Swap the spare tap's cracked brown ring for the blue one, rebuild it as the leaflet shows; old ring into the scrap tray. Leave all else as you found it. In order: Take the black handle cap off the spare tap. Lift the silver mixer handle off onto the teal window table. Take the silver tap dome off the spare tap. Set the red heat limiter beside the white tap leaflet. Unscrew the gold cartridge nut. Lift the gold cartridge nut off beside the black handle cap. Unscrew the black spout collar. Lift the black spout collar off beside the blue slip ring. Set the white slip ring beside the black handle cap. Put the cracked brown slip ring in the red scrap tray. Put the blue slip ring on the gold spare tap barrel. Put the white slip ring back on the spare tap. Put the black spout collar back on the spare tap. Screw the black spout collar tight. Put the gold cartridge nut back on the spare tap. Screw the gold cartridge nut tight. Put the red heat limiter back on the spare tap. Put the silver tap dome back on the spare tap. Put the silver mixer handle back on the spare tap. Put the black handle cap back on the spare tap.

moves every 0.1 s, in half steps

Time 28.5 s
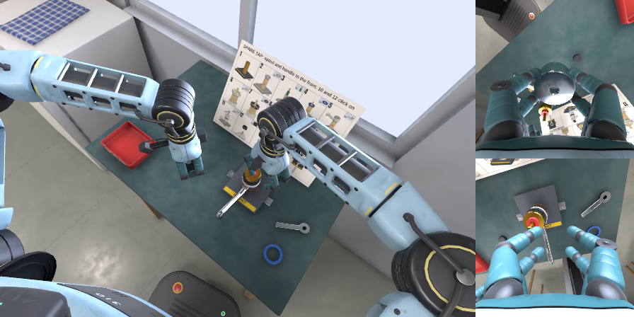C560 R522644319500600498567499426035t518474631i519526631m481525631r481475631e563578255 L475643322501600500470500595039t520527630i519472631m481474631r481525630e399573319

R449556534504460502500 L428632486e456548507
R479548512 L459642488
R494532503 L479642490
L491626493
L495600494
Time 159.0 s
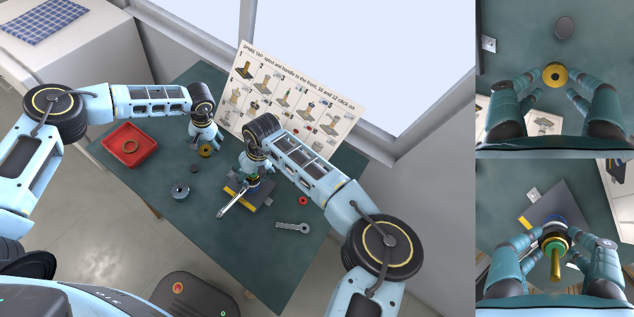C560 R519666327500600500598500521034t519475631i519525631m481525631r481475631e557596263 L482678360500600499404500529039t519527631i519473631m481473631r481526631e417600325

R500498496500656500500
R500498496502656500500e496488502
R500498496502656500500
R500498496500656500500
R500498496500656500500
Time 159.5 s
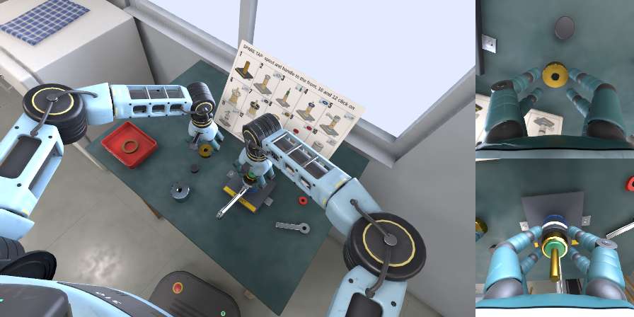C560 R519666327500600500567500426034t519475631i519525631m481525631r481475631e557594263 L482678360500600499404500529039t519527631i519473631m481473631r481526631e417600325

R500498498500656500500
R500498496500656500500
R500498496500656500500
R500498496500656500500
R500498496500656500500
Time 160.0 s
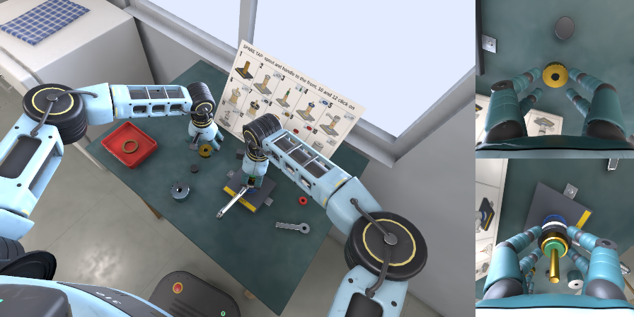C560 R519667327500600500470500405034t519475631i519525631m481525631r481475631e557593263 L482678360500600499404500529039t519527631i519473631m481473631r481526631e417600325

R500498496500656500500
R500498498500656500500e492488503
R500498498500656500500
R500498498500656500500
R500498496500656500500
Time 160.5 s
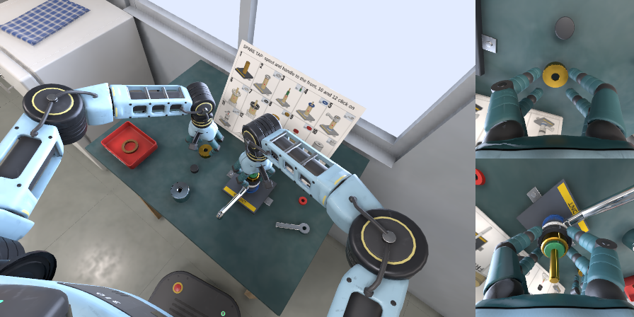C560 R519667327500600500402500478034t519475631i519525631m481525631r481475631e556591263 L482678360500600500404500529039t519527631i519473631m481473631r481526631e417600325

R500498498500654500500
R500498498500646500500
R500498496500606502500
R500498496500562502500
hold
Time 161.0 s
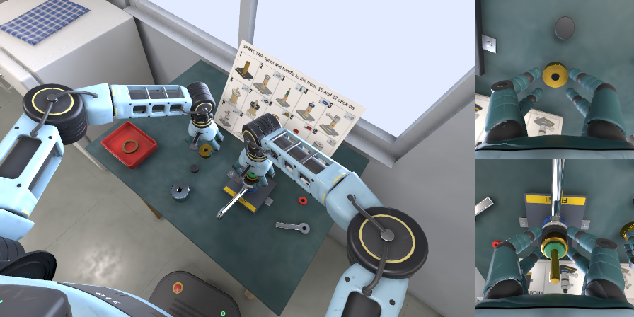C560 R519667327500600500419500559034t519475631i519525631m481525631r481475631e556589263 L482678360500600500404500529039t519527631i519473631m481473631r481526631e417600325

hold
hold
hold
R500498498500498500500t499508498i500487496m500486496r500513496
R500498498500492500500t500503499i500495499m500495499r500505499
R500498498500466500500t500499500i500501500m500501500r500499500
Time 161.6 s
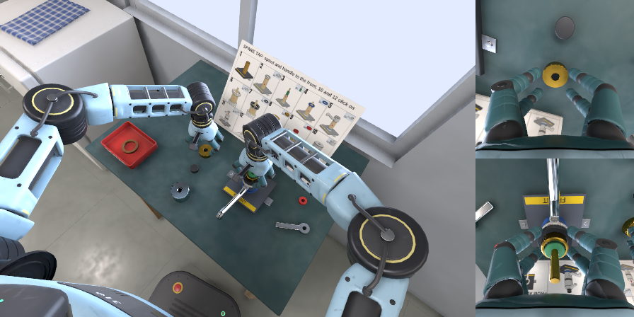C560 R519667327500600500421500561035t519475631i519525631m481526631r481475631e556590263 L482678360500600500404500529039t519527631i519473631m481473631r481526631e417600325

R500498498500434500500t500497500i500503500m500503500r500497500
R500498498500398500500t500495500i500505500m500505500r500496500
R500498498502372500500
R500498498502356500500t500498500r500498500
R500498496500348500500i500501500
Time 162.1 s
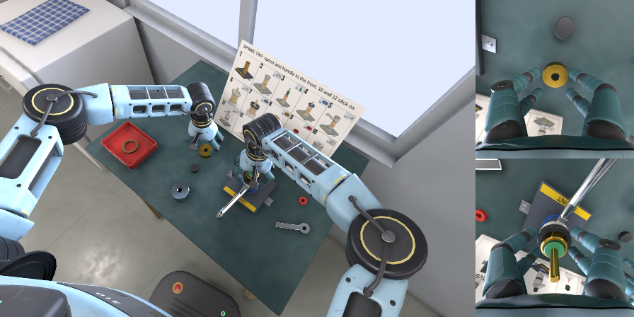C560 R519666328500600500400500502045t519470631i519530631m481530631r481470631e556591263 L482678360500600500404500529039t519527631i519473631m481473631r481526631e417600325

R502500496500344500500r500499500
R502500496500344500500t500499500
R500498498502344500500e498504502
R500498498502344500500
R500498498502344500500
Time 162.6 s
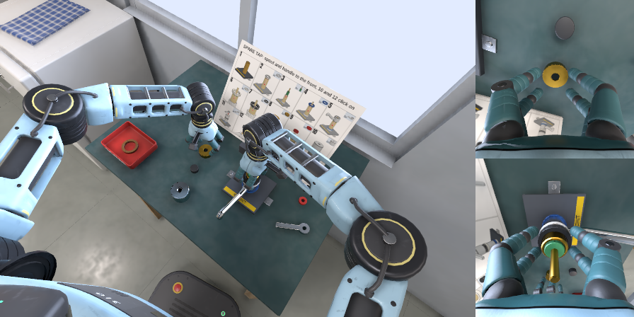C560 R519666327500600500448500415045t519469631i519530631m481531631r481470631e557593263 L482678360500600500404500529039t519527631i519473631m481473631r481526631e417600325

R500500498500344500500
R502500496500346500500
R500500496500346500500
R500498498502344500500
R500498498502344500500
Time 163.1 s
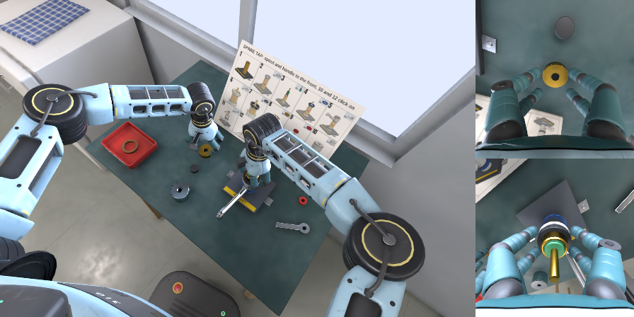C560 R519667327500600499547500412046t519469631i519530631m481531631r481469631e557595263 L482678360500600500404500529039t519527631i519473631m481473631r481526631e417600325

R500498498502344500500
R500500496500344500500
R500500496500344500500
R500498498500344500500
R500498498500344500500
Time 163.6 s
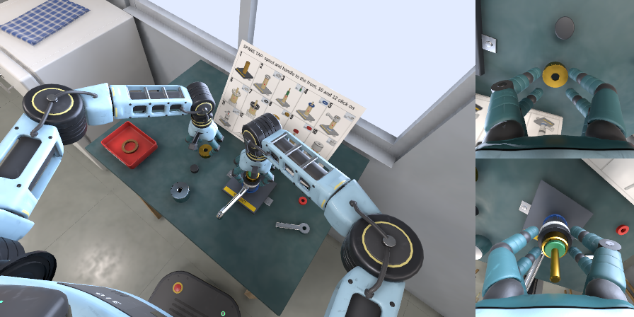C560 R519667327500600500600500497046t519469631i519530631m481531631r481469631e558596263 L482678360500600500404500529039t519527631i519473631m481473631r481526631e417600325

R500498498500344500500
R502500498500344500500e500502498
R502500498500344500500
R502498498500344500500
R500498496500348500500
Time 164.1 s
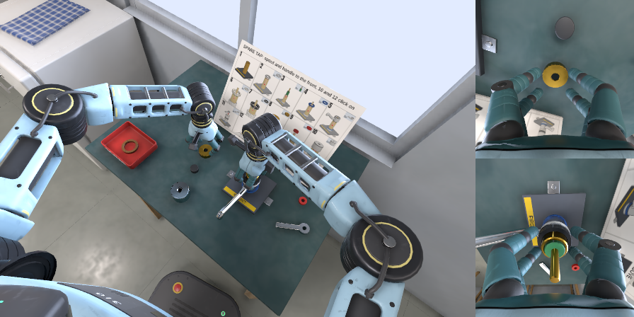C560 R519667328500600500553500585046t519469631i519530631m481531631r481469631e558597263 L482678360500600500404500529039t519527631i519473631m481473631r481526631e417600325

R500498496500362500500
R500500496500378500500
R500500498500400500500
R500500498500420500500
R500498498500448500500
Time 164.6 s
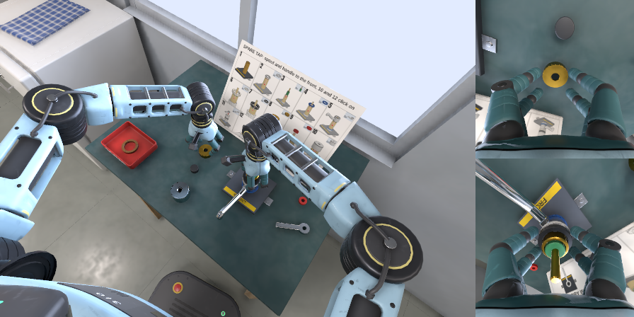C560 R519667327500600500476500597046t519469631i519530631m481531631r481469631e558598262 L482678360500600500404500529039t519527631i519473631m481473631r481526631e417600325

hold
R500498498500488500500
hold
hold
hold
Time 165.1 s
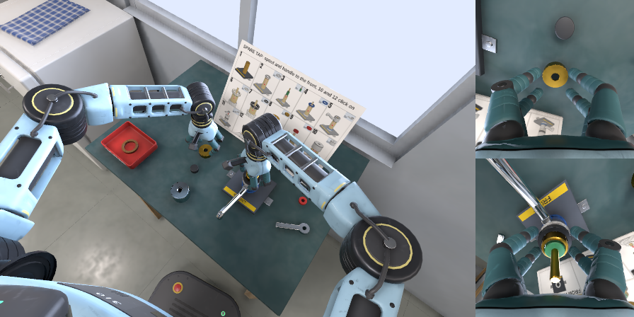C560 R519666328500600500464500593046t519469631i519530631m481531631r481469631e558598262 L482678360500600500404500529039t519527631i519473631m481473631r481526631e417600325

R500498496500504500500t500505500i500495500m500495500r500505500
R500498496500512500500
R500498496500540500500t500505500i500495500m500495500r500505500
R500500498500574500500t500505500i500499500m500499500r500505500
R500500498500610500500t500502500i500496499m500495499r500504499
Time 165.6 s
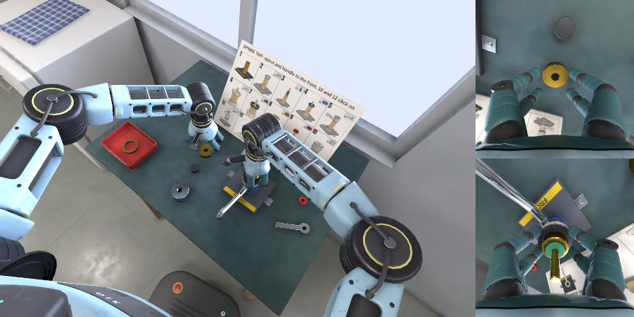C560 R519666327500600500486500599037t519474631i519527631m481528631r481474631e558598262 L482678360500600500404500529039t519527631i519473631m481473631r481526631e417600325

R500500498500634500500t500506498i500488497m500487497r500511497e496494504
R500500498500648500500t500511497i500481495m500480495r500517495
R500500498500652500500i500481494m500480494r500518494
R500498496502654500500i500483495
R500498496502656500500t499510497m500482494
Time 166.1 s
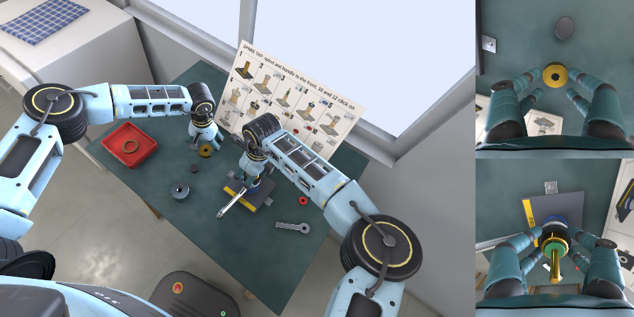C560 R519667328500600500575500567034t519475631i519525631m481526631r481475631e558597263 L482678360500600499404500529039t519527631i519473631m481473631r481526631e417600325

R500498496502656500500
R500498496500656500500
R500498496500656500500e494492503
R500498496500656500500
R500498496500656500500
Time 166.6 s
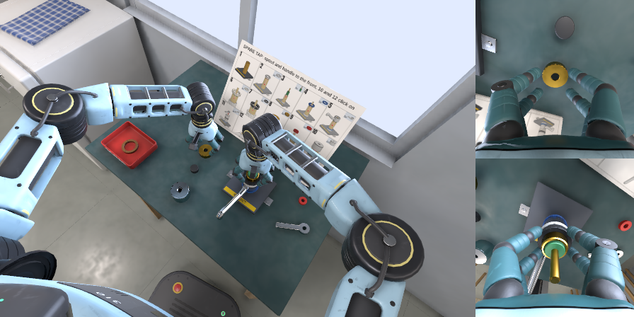C560 R519667327500600500595500469034t519475630i519525631m481526631r481475631e558596263 L482678360500600500404500529039t519527631i519473631m481473631r481526631e417600325

R500498498500656500500
R500498496500656500500
R500498498500656500500
R500498498500656500500
R500498498500656500500
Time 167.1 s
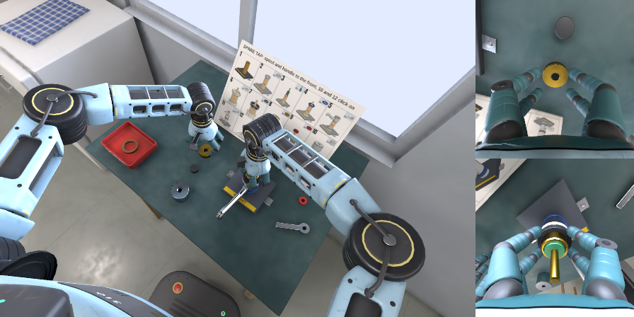C560 R519667327500600500521500402034t519475630i519525631m481526631r481475631e557595263 L482678360500600500404500529039t519527631i519473631m481473631r481526631e417600325

R500498498500656500500
R500498498500656500500e494488503
R500498498500656500500
R500498496500656500500
R500498498500656500500
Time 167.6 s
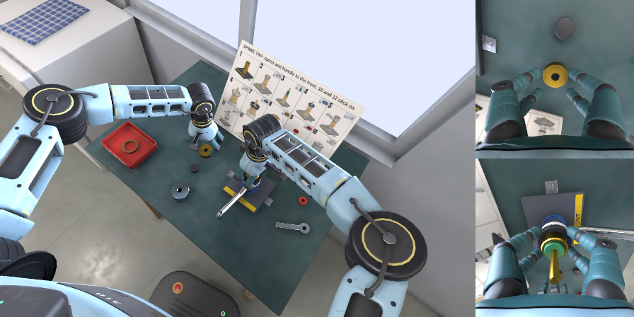C560 R519667327500600500426500433034t519475630i519525631m481526631r481475631e557593263 L482678360500600499404500529039t519527631i519473631m481473631r481526631e417600325

R500498498500656500500
R500498498500656500500
R500498498500656500500
R500498498500654500500
R500498498500646500500
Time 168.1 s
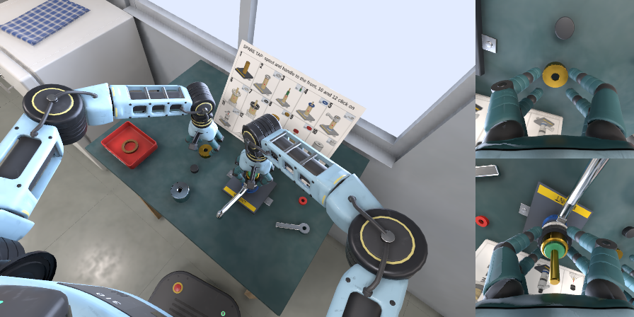C560 R519667327500600500404500529034t519475630i519525631m481526631r481475631e556591263 L482678360500600500404500529039t519527631i519473631m481473631r481526631e417600325

R500498498500606500500
R500498498500562500500
hold
hold
hold
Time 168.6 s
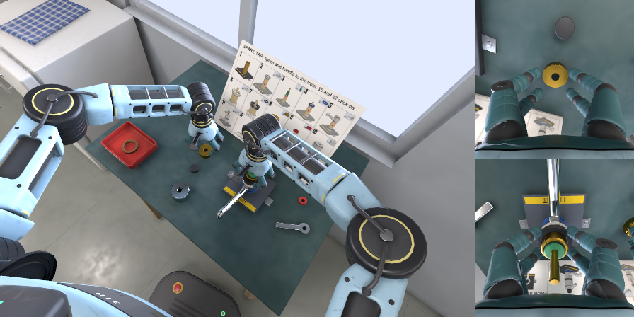C560 R519667328500600500421500562034t519475630i519525631m481526631r481475631e556590263 L482678360500600500404500529039t519527631i519473631m481473631r481526631e417600325

hold
Rt500508498i500487496m500487496r500513496 L498516498
R500498496500492500500t500503499i500496499m500495499r500505499 L498534498
R500498498500466500500t500499500i500501500m500501500r500499500 L498544498
R500498498500434500500t500497500i500503500m500503500r500497500 L500540498
R500498498500398500500t500496500i500504500m500504500r500497500 L500526498
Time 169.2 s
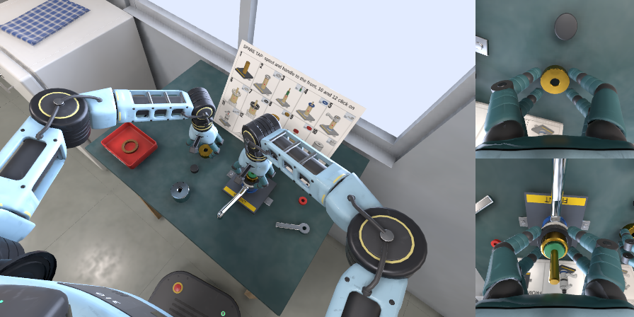C560 R519667328500600500414500551038t519473630i519527631m481528631r481473631e556590263 L481684360500600499404500529039t519527631i519473631m481473631r481526631e419603324

R500498498500372500500i500503500m500503500
R500498496500356500500i500502500r500498500e500510502
R500500496500348500500i500502500r500498500
R500500496500346500500 L500500496
R500500496500344500500
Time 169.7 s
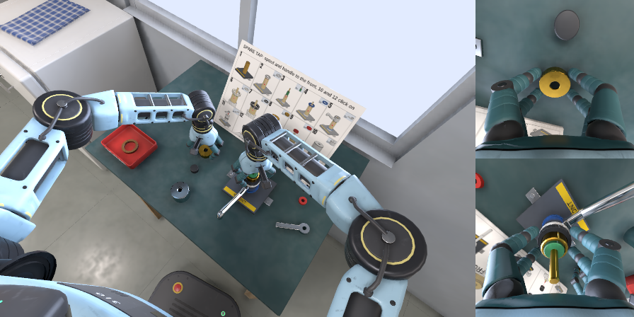C560 R519667327500600500408500462044t519470630i519530631m481530631r481470631e557592263 L481686360500600500404500529039t519527631i519473631m481473631r481526631e419604324

R502498498500344500500t499499501
R502498498500344500500
R502500498500344500500
R500500498500344500500
R500500498502344500500
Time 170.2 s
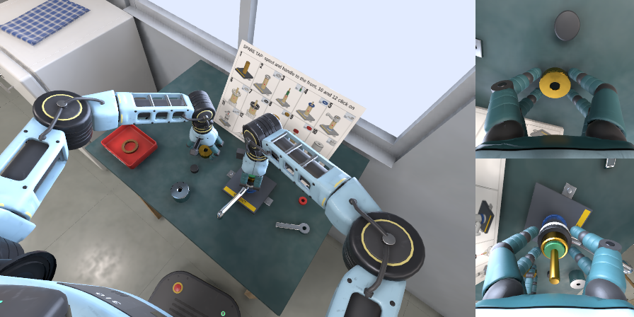C560 R519667327500600499487499401045t518469631i519531631m481530631r481470631e557594263 L481686360500600500404500529039t519527631i519473631m481473631r481526631e419604324

R500498498502344500500e498506502
R500498496500344500500
R500498496500344500500
R500498496500344500500
R500500498500348500500
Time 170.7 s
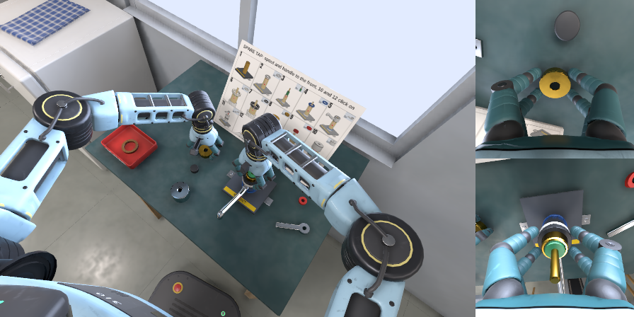C560 R519667327500600500579500439045t518469631i519531631m481530631r481469631e557595263 L481686360500600500404500529039t519527631i519473631m481473631r481526631e419604324

R500500498500364500500
R500498498500386500500
R500498498500422502500
hold
hold
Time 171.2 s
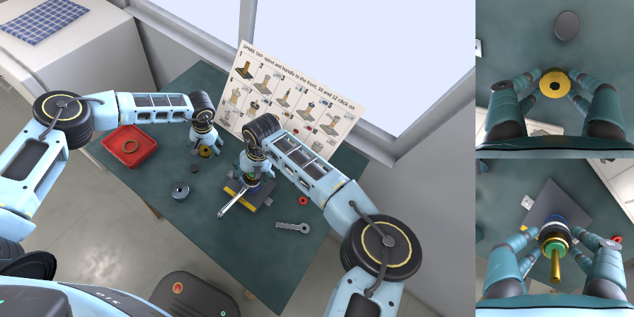C560 R519667328500600499600500505045t518469631i519531631m481530631r481469631e557597263 L481686360500600500404500529039t519527631i519473631m481473631r481526631e419604324

hold
hold
hold
R500498498502502500500t500505500i500495500m500495500r500505500
R500498498502512500500
R500498498500540500500t500505500m500495500r500505500
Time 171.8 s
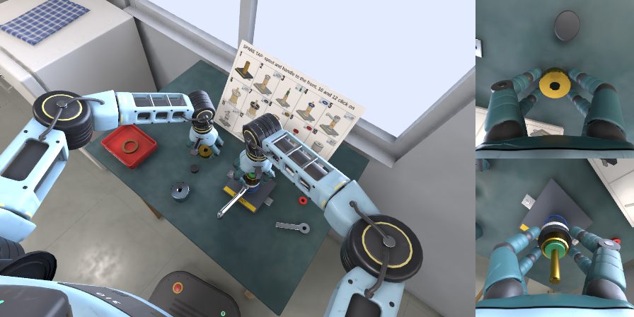C560 R519667328500600500600500506039t518472631i519528631m481528631r481472631e558597263 L481686360500600500404500529039t519527631i519473631m481473631r481526631e419604324

R500500496500574500500i500495500m500499500r500505500e494494505
R500500496500610500500t500504499i500495499m500494499r500505499
R500500496500634500500t500512496i500484495m500482495r500517495
R500500498500646500500t500519493i500473490m500471489r500527490
R500498498500652500500t500521493i500470488m500468487r500530488
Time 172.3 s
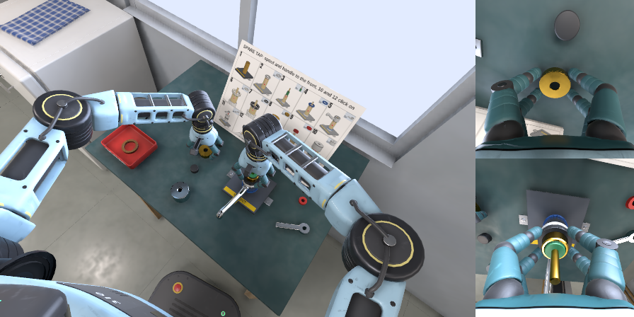C560 R519667328499600500582500442034t519475630i519525630m481526631r481476631e558595263 L481686360500600499404500529039t519527631i519473631m481473631r481526631e419604324

R500498496500654498500
R500498496500656500500t500519493r500528488
R500498496500652500500
R500498496500644500500e494488503
R500498496500622500500
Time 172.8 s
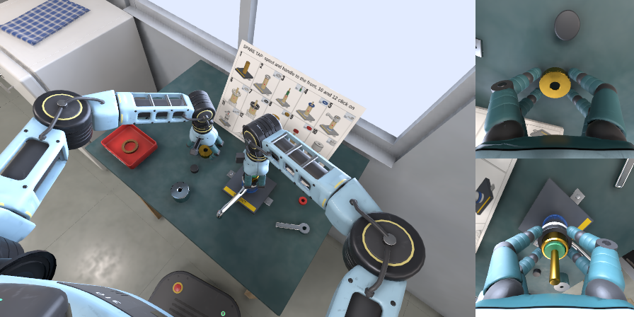C560 R519667328500600500494500400033t519476630i519525630m481525631r481476631e557594263 L481686360500600499404500529039t519527631i519473631m481473631r481526631e419604324

R500498496500598500500
R500498496500580500500
R500498498500570500500
R500498498500566500500
R500498498500564500500
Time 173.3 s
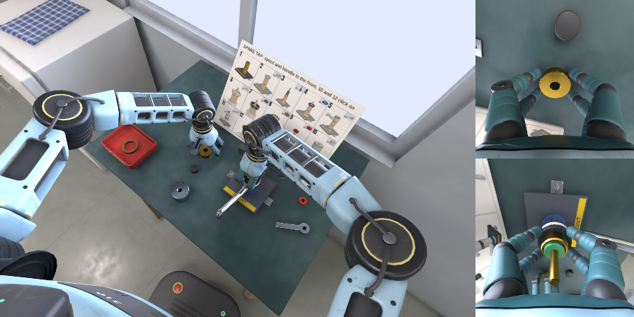C560 R519667327500600500442500419032t519476630i519524630m481525631r481476631e557593263 L481686360500600500404500529039t519527631i519473631m481473631r481526631e419604324

R500498496500484500500
hold
Rt499519494m500473489
hold
hold
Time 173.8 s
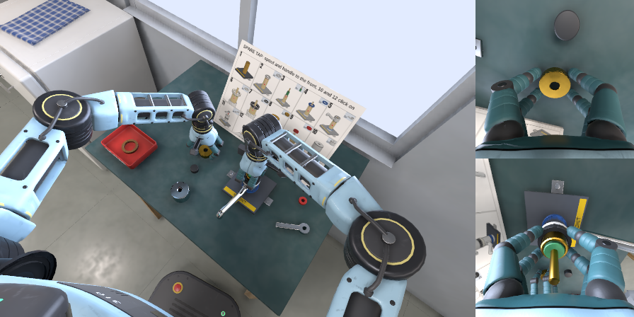C560 R519667328500600500447500415032t520476630i519525631m481523631r481476631e557593263 L481686360500600499404500529039t519527631i519473631m481473631r481526631e419604324

hold
Rt499509497i500484495m500486495r500515495 Lt500495500i500505500m500506500r500496500
Rt500500499i500501500m500501500r500501500
Rt500498500i500502500m500502500r500498500 Lt500495500i500505500m500506500r500496500
R502494496t500496500i500504500m500504500r500496500 L500496496t500501500i500502500m500501500r500496500
R502470498m500503500 L500484496t500497499i500505498m500506498r500496499
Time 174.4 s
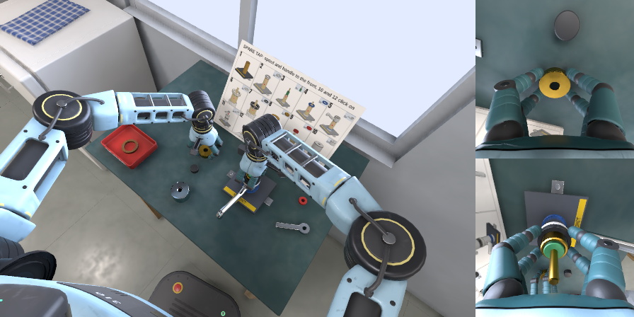C560 R519667327500600500447500415038t521473630i519528631m481526631r481473631e557593263 L481686360500600500404500529032t519524631i519476631m481477632r481524631e419604324

R502440498i500503500 L500466498t500492498i500512496m500513496r500489497
R500402498i500501500m500502500r500499500 L500438498t500487496i500518494m500519493r500483494
R502378496500496500500t499499501i500501500m500503500r500499500 L500414498r500482494
R521376488500470500500t499498501 L502392496
R546392479500436500500t499498501r500498500 L505378491
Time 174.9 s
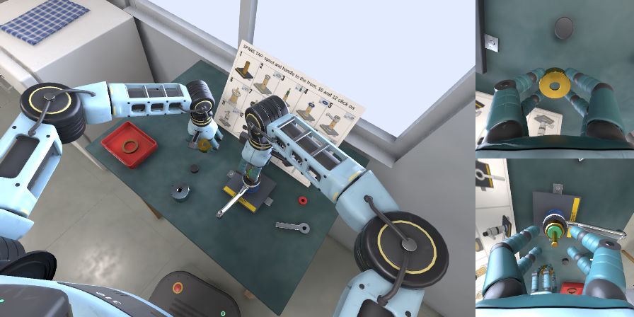C560 R520650327500600500450500413043t520471630i519530631m481530631r481470631e558586261 L481675360500600500404500529028t519522630i519478631m481479631r481522631e416598325

R573426470500402500500i500501500 L514374484i500517494
R590460462500378500500t499499500 L525376475
R600486459500364500500 L540384463
R604502459500358498500e556510444 L555394450
R606516458500356498500 L570412438
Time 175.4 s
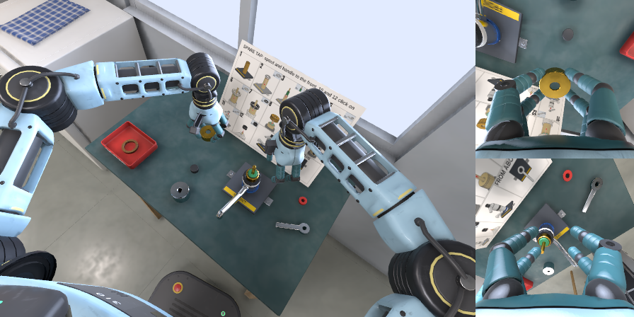C560 R536641321499600500524501403045t519469631i519531631m481530631r481469631e569584251 L487652356500600500404500529028t519522630i519478631m481479631r481522631e417588324

R604528459500356498500 L581432427
R602550459500358500500 L588454420500502500500
R598574459500364500500 L594472416
R585600465500384500500 L595484413500502500500
R565622471500408498500 L595494413
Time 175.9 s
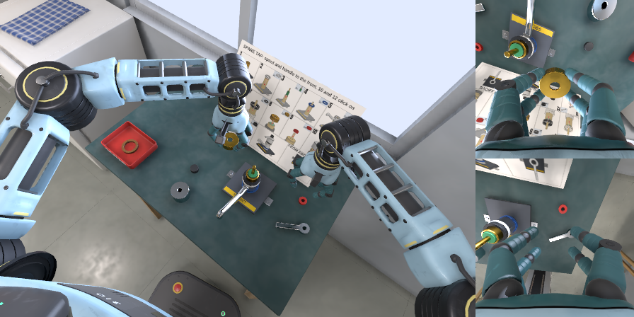C560 R556652314499600500592501460046t519469631i519531631m481530631r481469631e578590240 L504642341500600500404500529028t519522630i519478631m481479631r481522631e430584321

R542634479500438498500 L590508418
R523638488502464498500 L581522427
R509620493502482498500 L557534446
R502598496e491536513 L533542466
R498562498 L512534483
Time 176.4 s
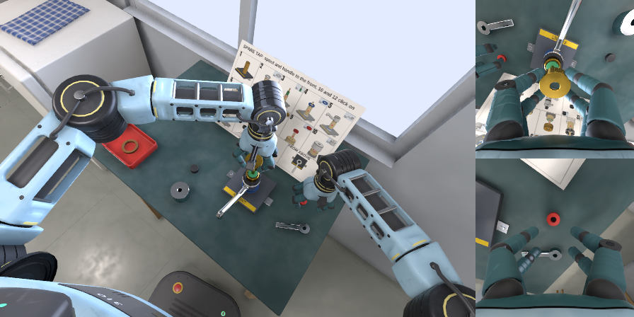C560 R562676311500600499599500488046t519469631i519531631m481530631r481469631e579601240 L519647328499600500404499530028t519522630i519478631m481479631r481522631e443586317

R496534498 L503522494
hold
hold
L498500498
hold
hold
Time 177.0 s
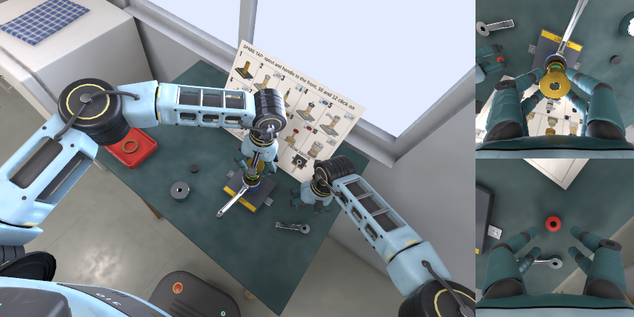C560 R562681311500600500599500488046t519469631i519531631m481530631r481469631e578602240 L520650328500600500404500530028t519522630i519478631m481479631r481522631e444587316

hold
hold
R496498500 L496498498
L494500499
hold
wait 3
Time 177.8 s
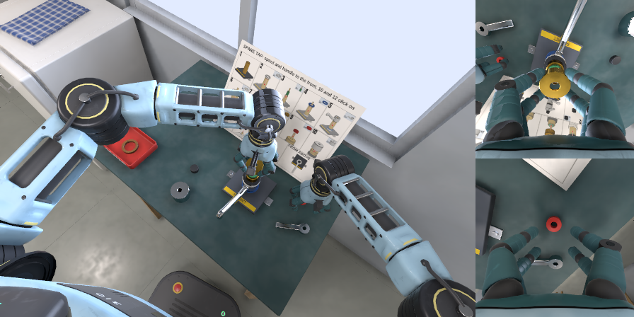C560 R562681312500600500599500488046t519469631i519531631m481530631r481469631e578602240 L519650328500600500404500530028t519522630i519478631m481479631r481522631e443587317

Rt500505500i500495500m500496500r500505500 L498502500
Rt500510500i500490500r500510500 L498508500
Rt500505500i500496500m500496500 L498514500
Rt500504500i500496500m500496500r500504500 L498522500
Rt500503500i500497500m500496500r500503500 L496534498
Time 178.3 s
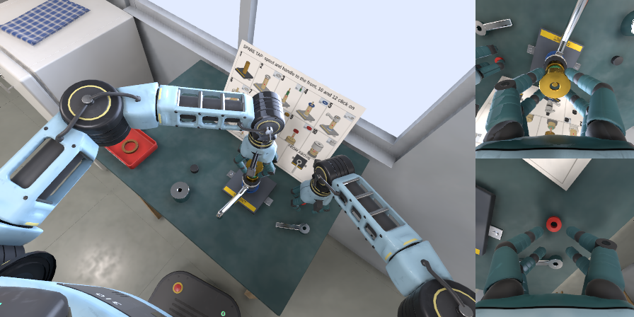C560 R562681312500600500599500488031t519477631i519524631m481525631r481477631e578602240 L519652328500600500404500530028t519522630i519478631m481479631r481522631e444588317

Rm500496500 L496546498
Rt500500501i500500501m500499500r500501500 L496546498
Rt500503499i500494499m500494499r500506499 L498540498
Rt500501500i500499500m500498500r500501500 L498526498
Rt500505499i500494498m500494499r500506499
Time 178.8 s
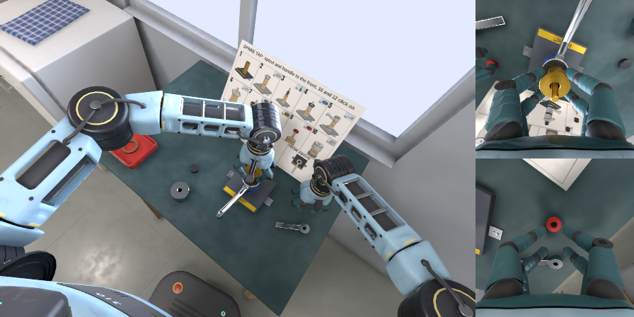C560 R562681312500600500599500488024t519480631i519520631m481520630r481481630e578602240 L519660328500600500404500530028t519522630i519478631m481479631r481522631e444592317

Rt500499501i500501501m500500501r500498501
hold
hold
Rt500499500i500501500 L498498498500508500500
L498498498500520500500
L498498498500546500500
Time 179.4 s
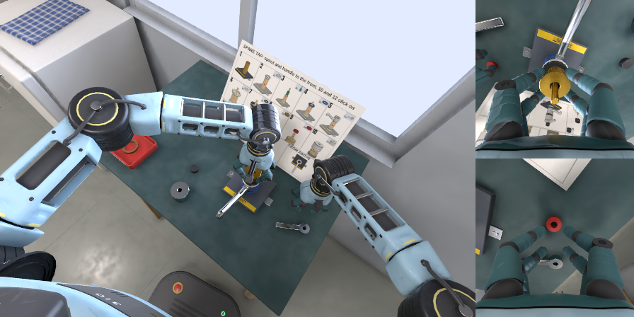C560 R562681312500600500599500488025t519479631i519521631m481521631r481480631e578602241 L519661328500600500405500533028t519522630i519478631m481479631r481522631e444593317

L498498498500574500500
L498498498500606498500
L498498500500630498500
L498498500500644498500i501517495m501517495r501483494
L498498500502652500500
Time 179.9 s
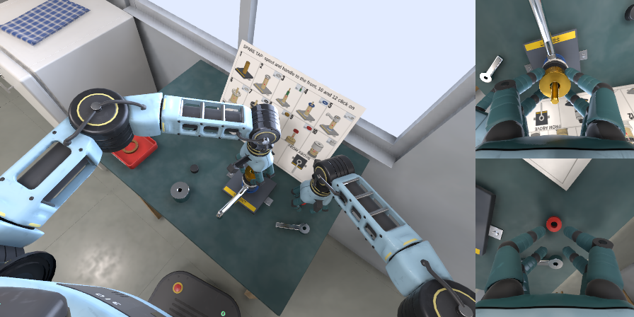C560 R561681312500600500599500488025t519479631i519521631m481521631r481480631e578602240 L519661328500600500446500584028t519522630i519478631m481479631r481522631e444594317

L498498500502654500500
L498498500502656498500
L498498500500656498500t499490497i501518494m501517494r501483494
L498498500500656498500
L498498500502656500500
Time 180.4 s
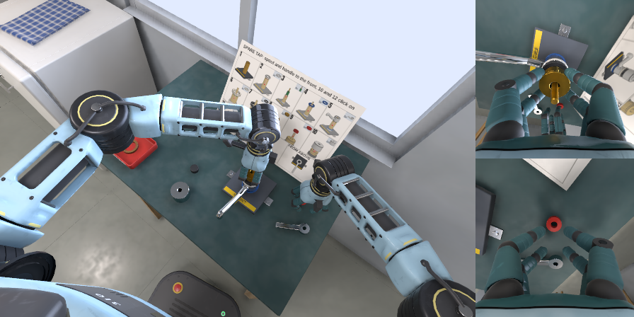C560 R561681312500600500599500488025t519479631i519521631m481521631r481480631e578602241 L519661328500600499545500589028t519522630i519478631m481478631r481521630e444595317

L498498500502656498500
L498498500502656498500
L498500500500656498500
L498500500500656498500i501518494m501518494r501483494
L498498500500656498500
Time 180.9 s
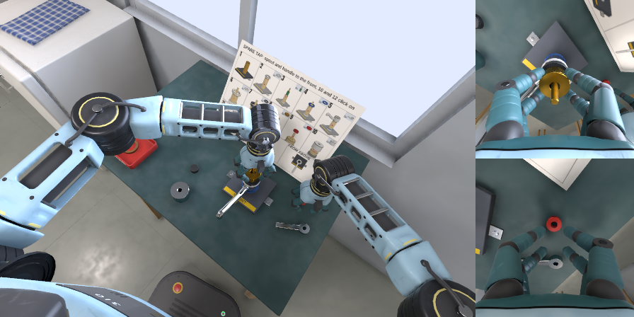C560 R561681312500600500599500488025t519479631i519521631m481521631r481480631e578602241 L519661328500600499600500506028t519522630i519478631m481478631r481521630e444596317

L498498500502656498500
L498498500502656498500
L498498500502656498500
L498498500500656498500
L498498500500656498500
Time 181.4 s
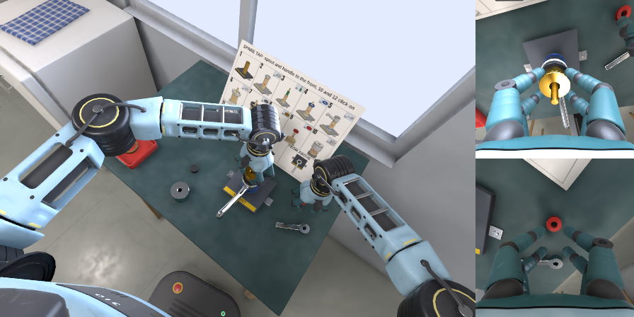C560 R561681312500600500599500488025t519479631i519521631m481521631r481480631e578602241 L519661328500600500555500417028t519522630i519478631m481478631r481521630e444597317

L498498500500656498500
L498498500500656500500
L498498500500656500500i501517494m501518493r501483493
L498498500500656500500i501517494m501517493r501483493
L498498500500654498500i501517494m501517493r501483493
